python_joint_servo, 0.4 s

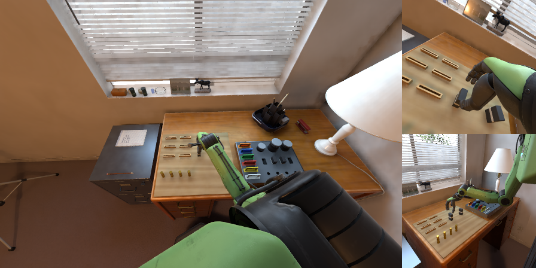R joints 6 11 93 -61 32, 533 -244 103, 8 13 -99, 90 -44 1, 50, tips 15 14 124, 23 79 125, 6 80 126, -10 40 66. Torso joints 824. Base. Head -28 52. Camera 116 -35 812, 54 -29 -79, -47 -88 0
arm.servo_j([0.101, 0.191, 1.621, -1.073, 0.553])
arm.gripper.move(0.050)
arm.move_thumb(0.015, 0.014, 0.124)
arm.move_index(0.023, 0.079, 0.125)
arm.move_middle(0.006, 0.080, 0.126)
arm.move_ring(-0.010, 0.040, 0.066)
torso.move(0.824)
base.move(0.000, 0.000, 0.000)
head.move(-0.488, 0.907)

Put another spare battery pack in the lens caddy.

arm.servo_j([0.105, 0.176, 1.489, -0.956, 0.540])
arm.gripper.move(0.037)
arm.move_thumb(0.015, 0.021, 0.124)
arm.move_index(0.023, 0.072, 0.125)
arm.move_middle(0.006, 0.071, 0.126)
arm.move_ring(-0.010, 0.040, 0.065)
head.move(-0.485, 0.907)
